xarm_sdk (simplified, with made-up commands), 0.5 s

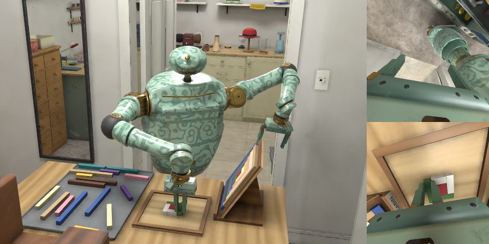R 564 -180 37, -1 1 -100, -50 -87 -1, 16. L 259 361 111, -22 -15 -96, -21 -96 19, 110. Base. Camera 1736 -571 806, -89 30 -33, 31 95 2
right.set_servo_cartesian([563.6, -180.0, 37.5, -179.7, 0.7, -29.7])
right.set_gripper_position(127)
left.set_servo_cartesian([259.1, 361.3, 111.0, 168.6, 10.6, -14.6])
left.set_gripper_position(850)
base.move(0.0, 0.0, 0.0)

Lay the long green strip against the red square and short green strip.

right.set_servo_cartesian([563.1, -181.2, 40.1, -179.7, 0.7, -29.2])
right.set_gripper_position(243)
left.set_servo_cartesian([259.1, 361.1, 111.0, 168.6, 10.6, -14.6])
